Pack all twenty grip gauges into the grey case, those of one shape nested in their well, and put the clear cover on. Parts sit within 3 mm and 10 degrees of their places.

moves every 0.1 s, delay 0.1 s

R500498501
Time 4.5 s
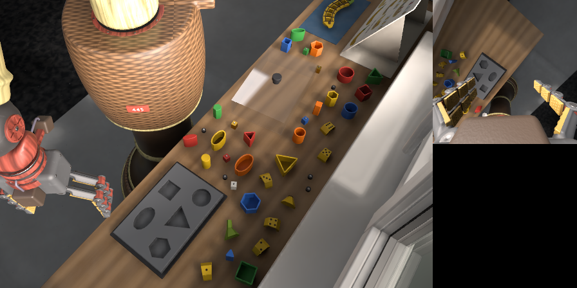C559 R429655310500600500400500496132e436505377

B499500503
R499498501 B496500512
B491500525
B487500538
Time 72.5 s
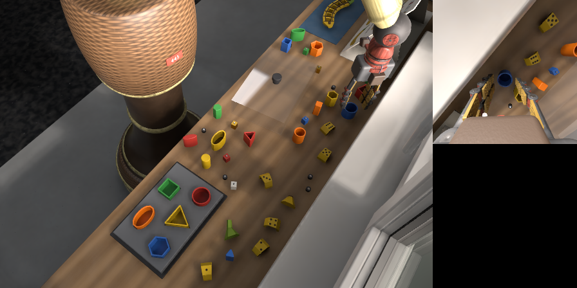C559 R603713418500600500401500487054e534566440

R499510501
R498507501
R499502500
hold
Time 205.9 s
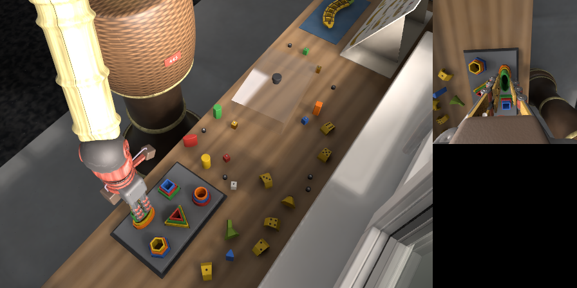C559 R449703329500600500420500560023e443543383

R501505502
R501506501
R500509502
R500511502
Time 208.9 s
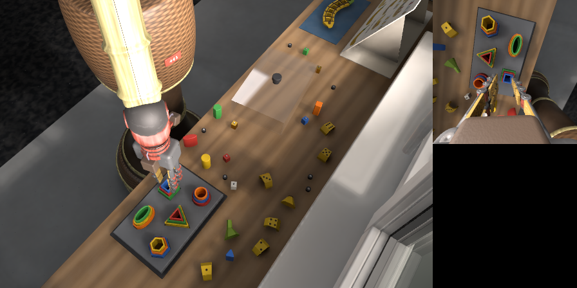C559 R468700349499600499406500534037e457536392

R537500542501482499500
R536503539501483499500
R530508533500486499500
R522512523500490499500
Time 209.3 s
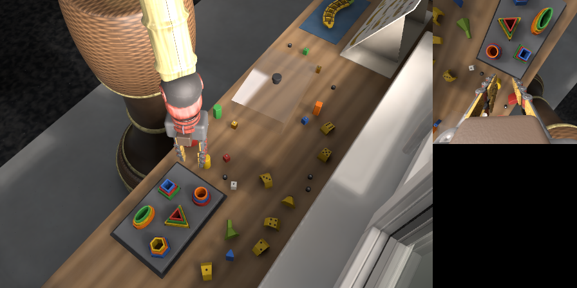C559 R483701365500600500400500509038e468534399

R512514513501494499500
R504514506
R500511501
R499508500500500500500
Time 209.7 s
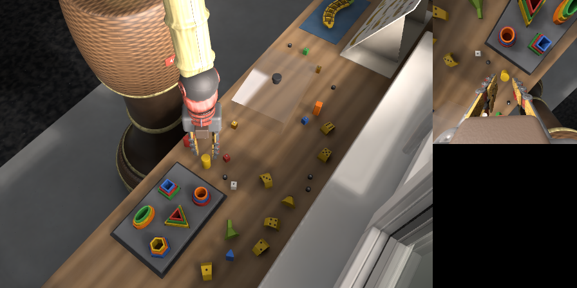C559 R490706372500600500400500499038e474538400

R500503500
R500500501
hold
hold
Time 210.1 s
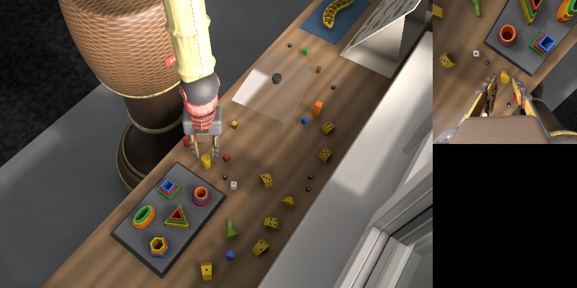C559 R490709372500600500400500499038e475540399

hold
hold
R499499500
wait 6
R499501501500504500500
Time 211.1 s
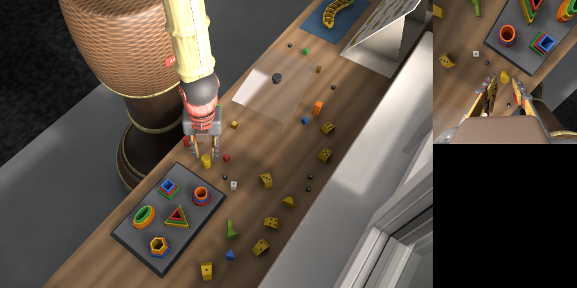C559 R490709372500600500400500499038e475540399

R499503501500508500500
R499504501500511500500
R500504500499510500500
R499507501499507500500
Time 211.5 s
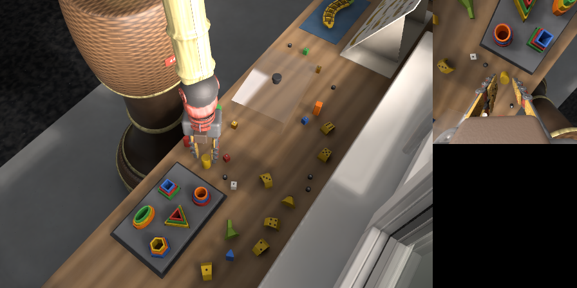C559 R489711372500600500401500511038e475541398

R499510501
R499508501
R500504501
hold
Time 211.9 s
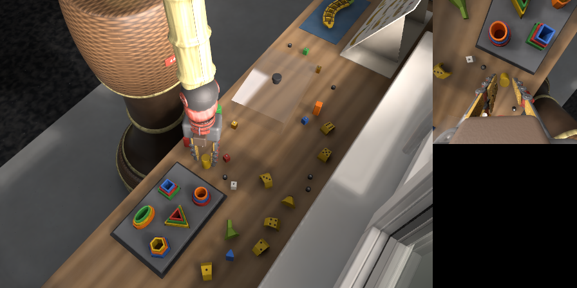C559 R489715372500600500401500515038e476544397

hold
hold
R499499501500500500462
hold
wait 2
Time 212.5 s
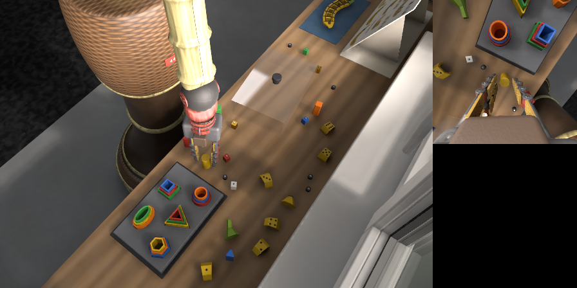C559 R489715372500600500401500515038e476545397

hold
hold
hold
hold
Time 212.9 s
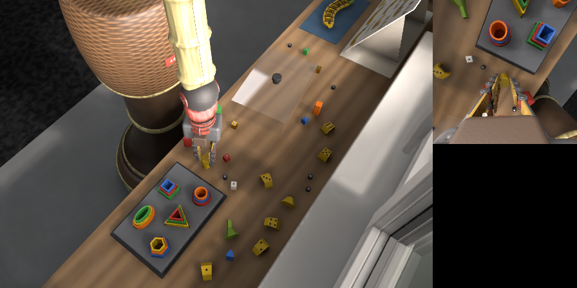C559 R489715372500600500401500515025e476545397

hold
hold
R500494500
R500486500
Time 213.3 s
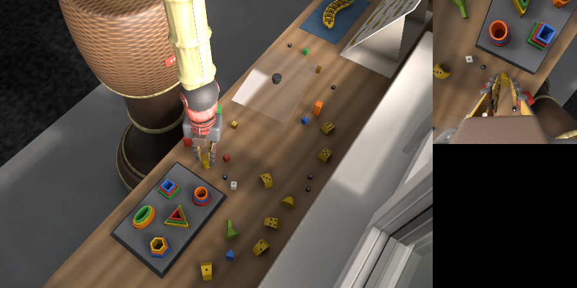C559 R489715372500600500401500515024e476545397

R500477499
R499471498
R498468491501498500500
R497467479501497500500
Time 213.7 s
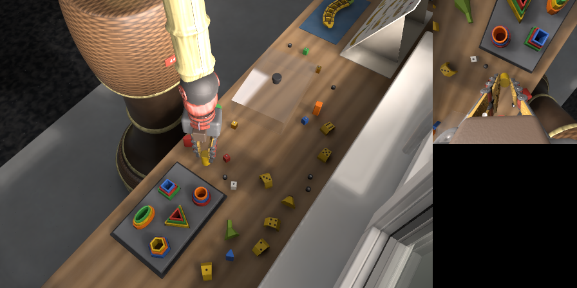C559 R490707371500600499401500515024e474538400

R496470467501496500500
R495474459500495500500
R495480457500494500500
R495486459500495500500
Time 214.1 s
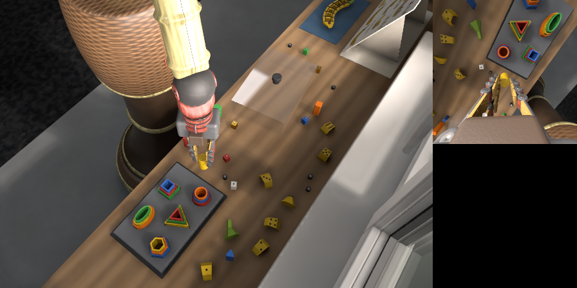C559 R488695359500600500400500509024e469532400

R496495467499496500500
R497504477499497500500
R498509487499498500500
R499511495
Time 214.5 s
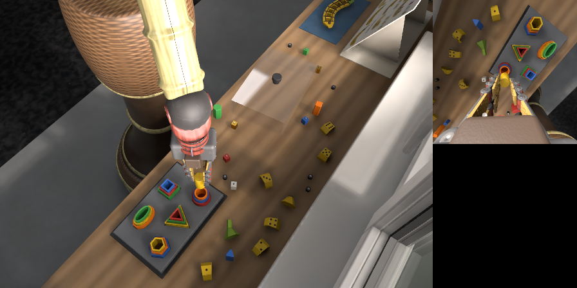C559 R487693345500600501400500503024e466534395

R500511501
R500507502
R500503501
hold
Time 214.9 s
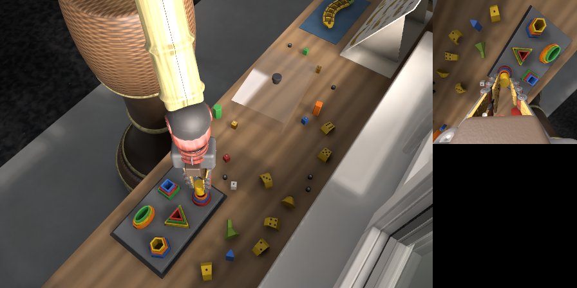C559 R487698343500600500400500502024e467538392

hold
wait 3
R501498502
hold
hold
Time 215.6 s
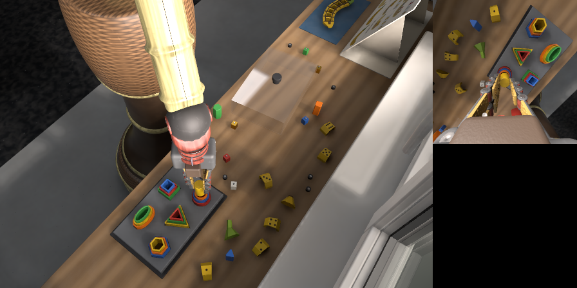C559 R487699343500600500400500502024e467538392

R500498502
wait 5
R499499501
R499501501500501500500
R499503501
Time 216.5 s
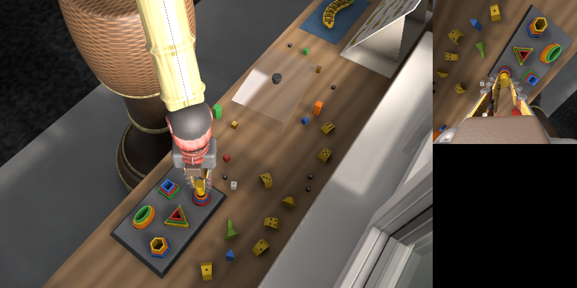C559 R487699344500600500400500502024e467538392

R500506501
R500510501
R500514502
R499517502
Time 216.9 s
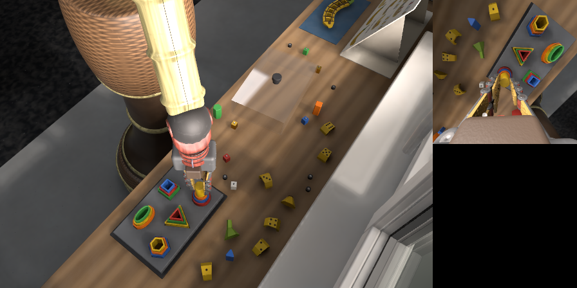C559 R487702343500600500400500503024e467541391

R499517501499500500500
R499512501
R500506502
hold
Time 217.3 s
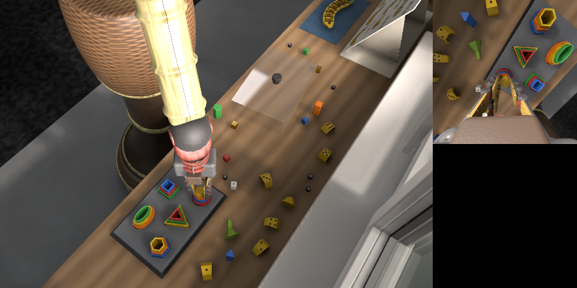C559 R486709344500600500400500503024e468546388

R500499502
hold
hold
R500498501500500500512
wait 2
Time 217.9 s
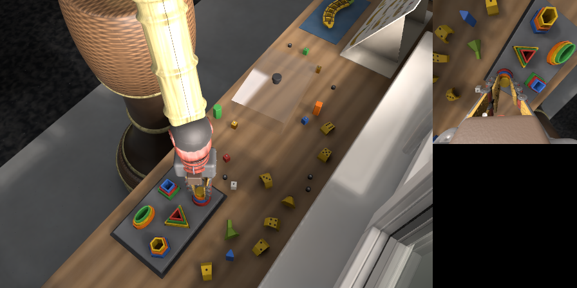C559 R487710344500600500400500503024e469547388

hold
hold
hold
hold
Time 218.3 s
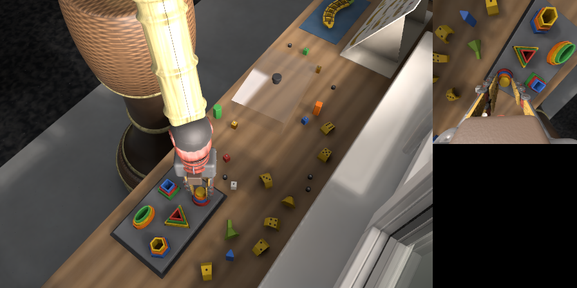C559 R487710344500600500400500503036e469547388

hold
R500494501
R500486500
R504479492500498500500
R509478481500494500500
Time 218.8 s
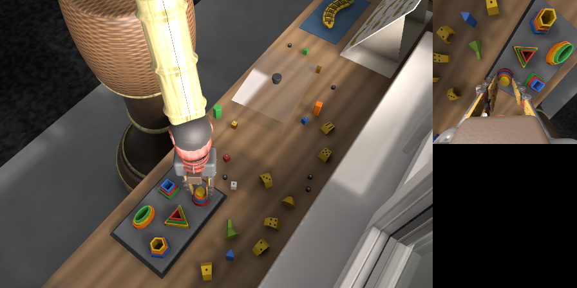C559 R487708343500600500400500503036e468545389

R516482468500491500494
R520487458500489500500
R523492452500487500500
R523495451500486500500
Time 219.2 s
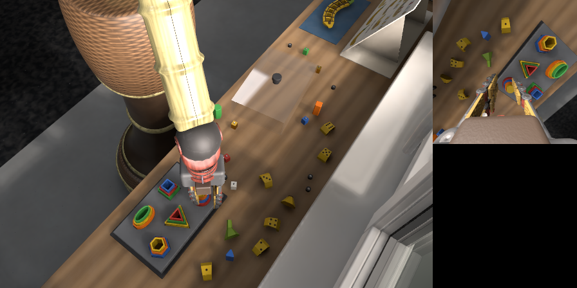C559 R492700331500600500400500492036e470545387

R522499453499487500500
R521503456499488499500
R517508464499490499500
R512511474499493499500
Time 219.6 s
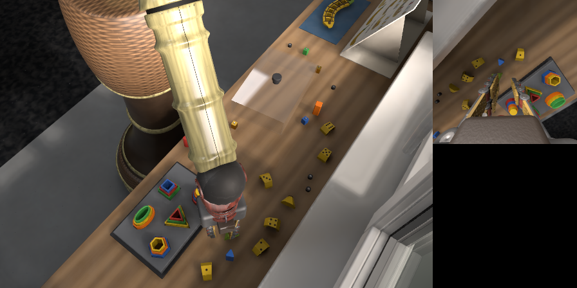C559 R502701312500600501404500473030e473557380

R507513486498496500500
R503513495498498500500
R501511501
R500507502
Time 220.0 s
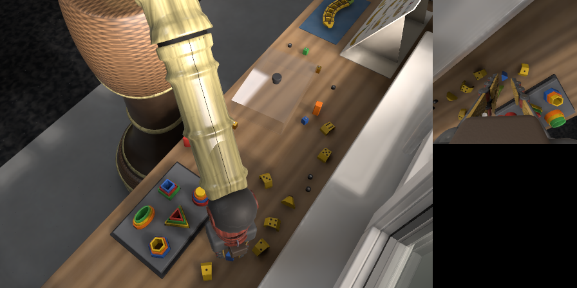C559 R505706303500600501406500466030e475566376

R500502501
hold
hold
hold
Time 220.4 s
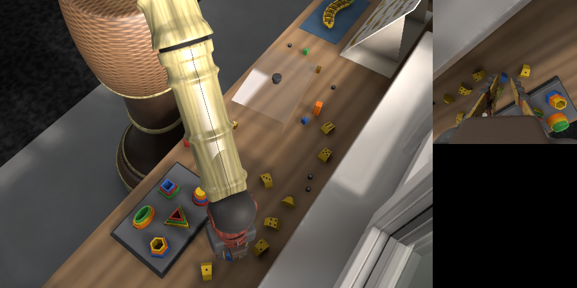C559 R505709304500600500406500466030e475568376

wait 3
R500503502
R500508503500501500500
R500512503
R500511502
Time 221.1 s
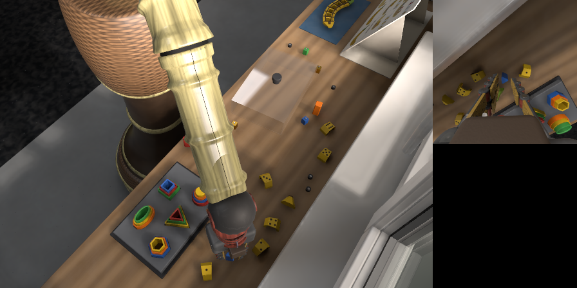C559 R505711304500600500406500467030e475569375

R500507501
R500503501
hold
R499499502
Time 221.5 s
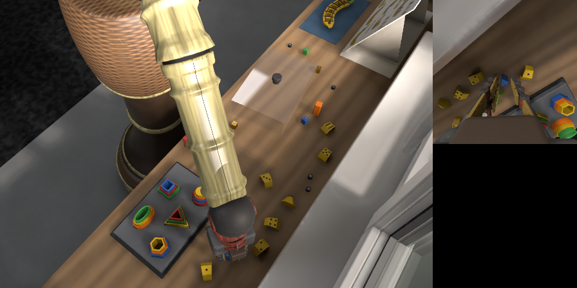C559 R506715304500600500406500467030e476573375

R499498502500500500470
hold
hold
hold
hold
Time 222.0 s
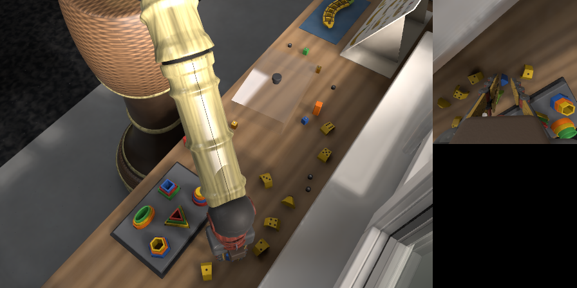C559 R505715304500600500406500467030e476573375

hold
hold
hold
hold
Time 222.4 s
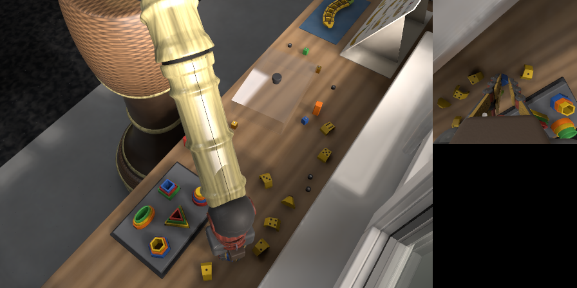C559 R505715304500600500406500467018e476573375

hold
R500496501
R500489501
R500481501
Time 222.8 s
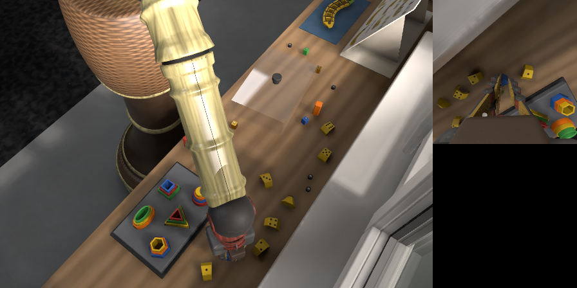C559 R505715304500600500406500467017e476573375

R499472503
R496468505
R487469511500499500500
R476473518
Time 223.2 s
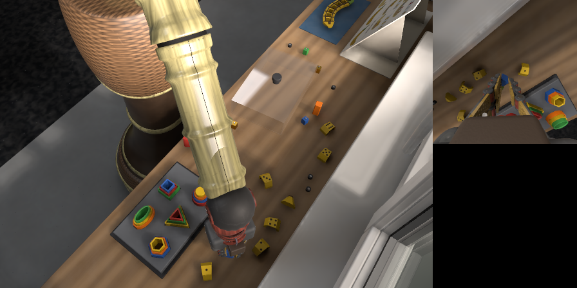C559 R505705304500600500406500467017e475564377

R467476524500498500500
R462477527501498500500
R460481530501498501500
R459485530501498501500
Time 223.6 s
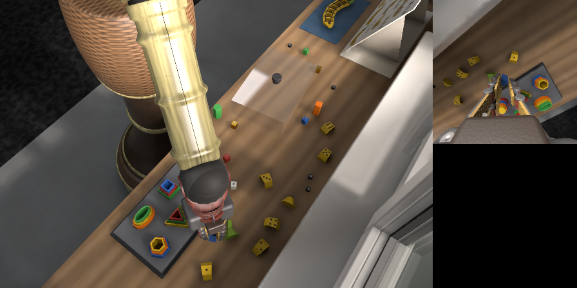C559 R492696313501600499406500465017e467550382

R461491530501498501500
R464496527501498500500
R472503521
R481508514500499501500
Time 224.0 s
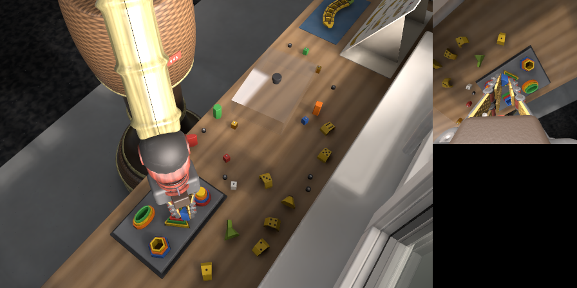C559 R476692324501600500408501462017e459540386

R491512508
R498512503
R501509502
R500505502
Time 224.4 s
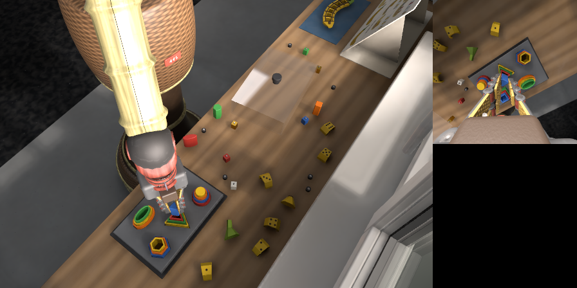C559 R471697328500600500408500461017e457541386

hold
hold
hold
hold
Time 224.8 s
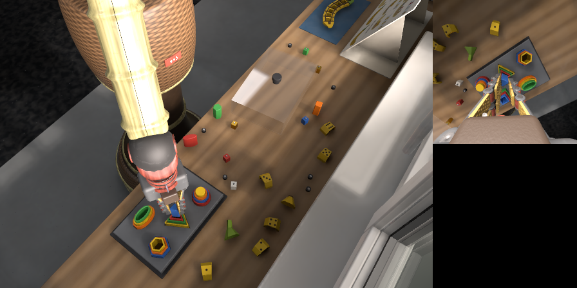C559 R471699328500600500408500461017e457542385

hold
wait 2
R500501501501500500500
R501503501501500501500
R501505501
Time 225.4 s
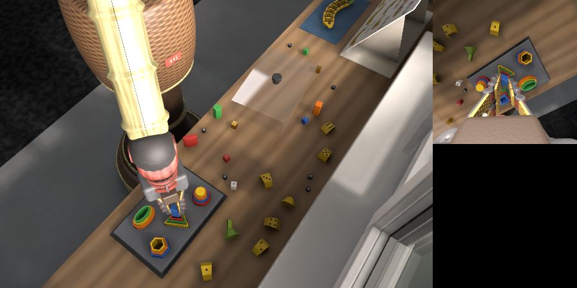C559 R471699328500600500408500461017e457543385

R501507501
R500510502
R499514502
R499522503
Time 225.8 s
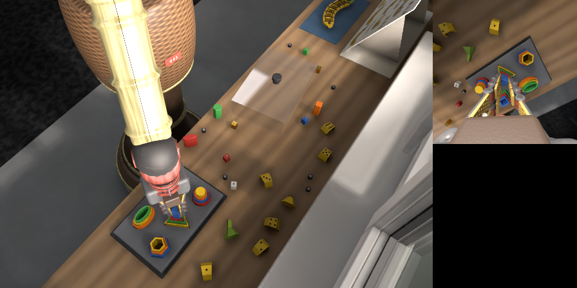C559 R472701327499600501408499461017e458545384

R500529504
R500524502
R500505499
R498499504
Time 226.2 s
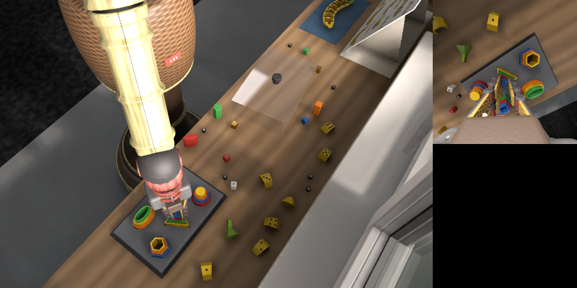C559 R472710327499600501408499461017e459552381

hold
hold
hold
R500487501
